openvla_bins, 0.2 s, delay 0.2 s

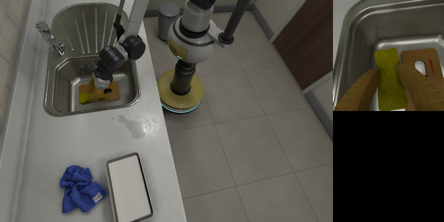R -368 -73 822, -60 51 62, -33 -86 39, 33. Camera 1585, 8 -43 -90

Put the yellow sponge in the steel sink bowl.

125 139 153 128 129 130 71
